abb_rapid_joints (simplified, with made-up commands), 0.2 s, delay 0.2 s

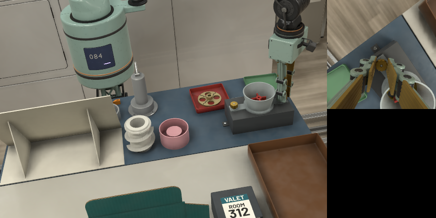R joints -45 53 81 0 46 -1, 677 650 102, 0 0 -100, 72 -69 0, 25. Torso joints 156. Camera 1817 169 1037, -78 4 -63, 13 99 -10
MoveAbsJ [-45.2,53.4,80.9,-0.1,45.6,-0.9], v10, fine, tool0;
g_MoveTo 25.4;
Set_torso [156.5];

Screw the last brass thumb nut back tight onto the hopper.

MoveAbsJ [-45.2,53.3,80.9,0.0,45.5,-31.5], v10, fine, tool0;
g_MoveTo 40.4;
